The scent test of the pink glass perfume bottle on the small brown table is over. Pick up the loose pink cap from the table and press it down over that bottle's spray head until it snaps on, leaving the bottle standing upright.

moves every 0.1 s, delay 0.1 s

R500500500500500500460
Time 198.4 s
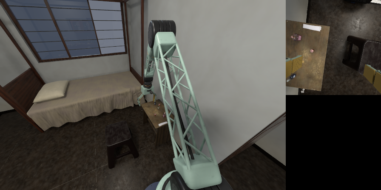C537 R516691461500600500408500460176e527512390

R508503504500500500460
R520508512500500500460
R530518518500500500460
R534529520500500500460
R533538519500500500460
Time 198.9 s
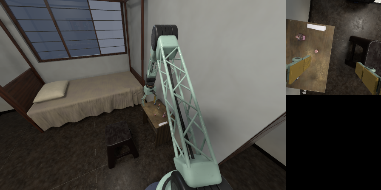C537 R527698467500600499408500460123e534520397

R531543518501500500460
R528545516502500500460
R525547515502500500460
R523549514502500499473
R520550512
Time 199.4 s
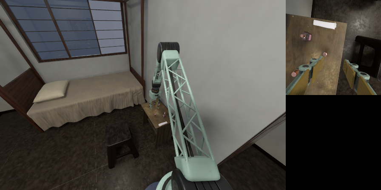C537 R542722476499600498408499460053e544542408

R517548510
R514546509
R510538506
R505528503
R502516501
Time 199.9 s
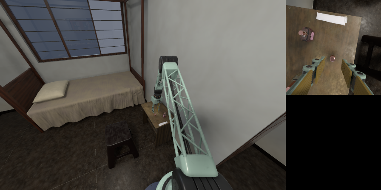C537 R549744480500600499408499460053e548561415

hold
hold
hold
R500503500
R500511500
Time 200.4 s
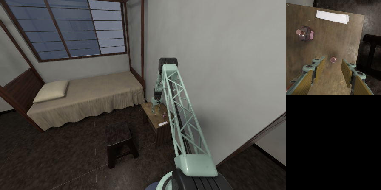C537 R549746480500600500408500460053e548562415

R500521500
R500526500
R500523500
R500517500
R500512500
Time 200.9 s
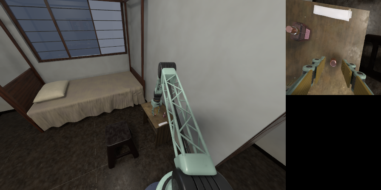C537 R549757479500600500408500460053e548572418

R500506500
hold
hold
R500500500500500500460
R500500500500500500460
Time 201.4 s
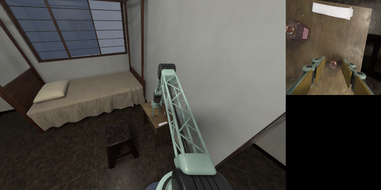C537 R549759480500600500408500460053e548573418

R500500500500500500460
R500500500500500500460
R500500500500500500467
hold
hold
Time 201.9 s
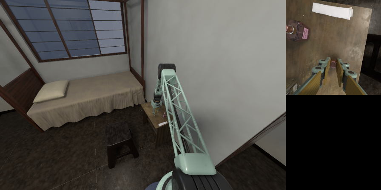C537 R549759480500600500408500460020e548573418

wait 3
R501489500
R502476500
R505461499
R509455498
R517454496
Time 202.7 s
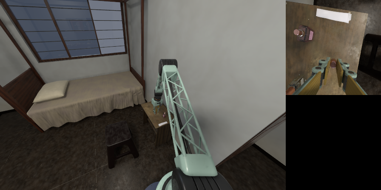C537 R551744479500600502408501460020e549560415

R525457496
R534465495
R540473493
R542486493
R539495493
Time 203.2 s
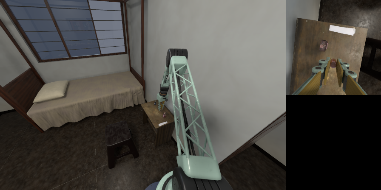C537 R569728476499600501408500460020e562546409

R530501495
R521502496
R511502498
hold
hold
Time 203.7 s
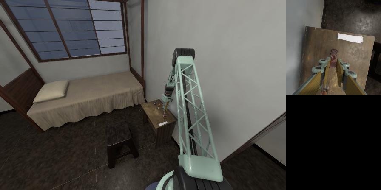C537 R579728474500600500408500460020e569546408

hold
R502504495
R504509492
R503513493
R501514497
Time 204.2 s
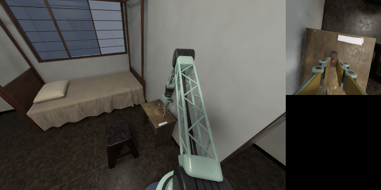C537 R579731472500600500408500460020e570548409

R500513500
R500510500
R500505500
R500502500
hold
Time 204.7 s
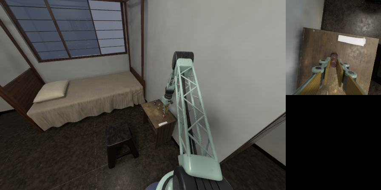C537 R580736472500600500408500460020e570551410

hold
hold
R500502500
R500503500
R500504500
R500504500
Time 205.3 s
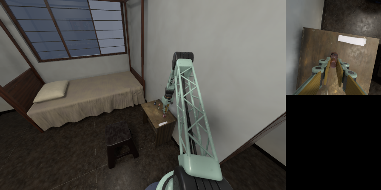C537 R580737472500600500408500460020e570552410

hold
hold
hold
hold
R500504500
R500508500
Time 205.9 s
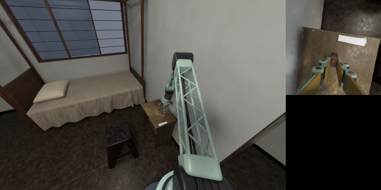C537 R580738472500600500408500460020e570553411

R500510500
R500510500
R500512500
R500515500
hold
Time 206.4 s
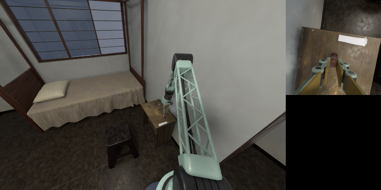C537 R580740472500600500408500460020e570555412

hold
R500512499
hold
hold
R499506499
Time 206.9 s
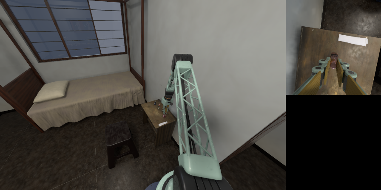C537 R580741472500600500408500460020e570555412

R500503499
R500500499
R500497500
R500496500
hold
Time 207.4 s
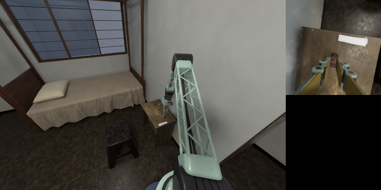C537 R580740472500600500408500460020e570554411

hold
hold
R500501500
R500503500
R500503500
R500502500500500500533
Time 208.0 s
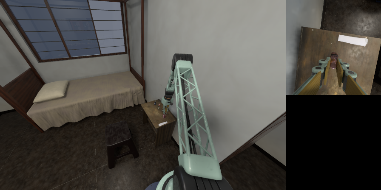C537 R580741472500600500408500460020e570555411

hold
hold
hold
hold
hold
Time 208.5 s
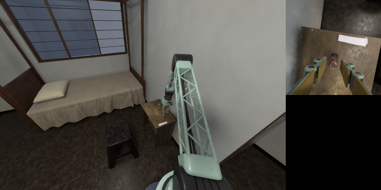C537 R580741472500600500408500460053e570555411

R500498500
R500487500
R500475500
R500463500
R500458500
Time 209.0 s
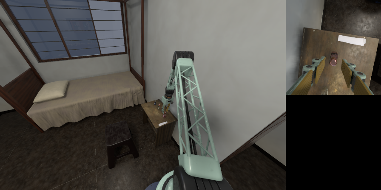C537 R580732471500600501408501460053e570547408

R500456500
R500460500
R500468500
R500475500
R500487500
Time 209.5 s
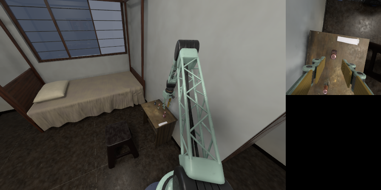C537 R580712472500600501408501460053e569532402

R500496500
hold
hold
hold
hold
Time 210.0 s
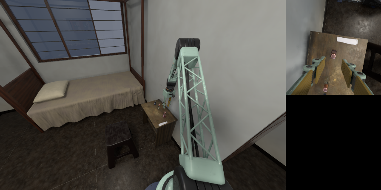C537 R580711471500600500408500460053e569532402

hold
hold
hold
hold
hold
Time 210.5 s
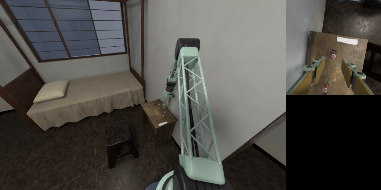C537 R580711472500600500408500460053e569532402

done
